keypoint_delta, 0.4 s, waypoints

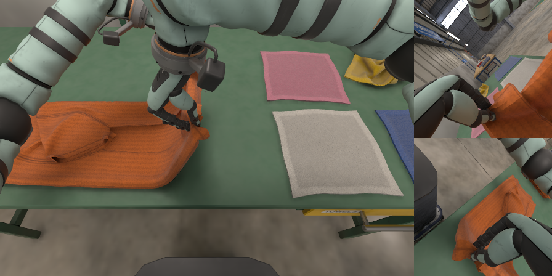R -32 272 209, 42 91 0, -91 42 -1, 2, tips 11 28 105, 17 41 105, 8 44 106. L -32 272 409, 42 91 0, -91 42 0, 0, tips 13 -29 105, 18 -41 105, 7 -42 105. Base. Head 0 45. Camera 1291, 0 83 55, 100 0 0

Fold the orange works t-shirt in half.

R504500500495502500503498500t506534483i498481490m497489494 L503500500500500500500500500t504468484i498519489m497510494 B500512500 E500501
